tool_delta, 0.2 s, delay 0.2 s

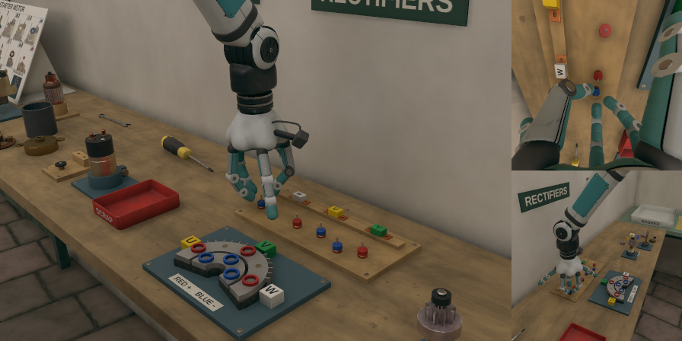R -16 443 930, 0 100 0, -99 0 16, 23, tips 0 -20 147, 113 -37 129, 12 16 146, -12 16 146, -113 -37 129. Camera 1309, -2 40 92, 100 5 0

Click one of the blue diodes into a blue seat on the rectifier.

R499500517500500500501t500500500i499500500m500500500r500500500l501500500
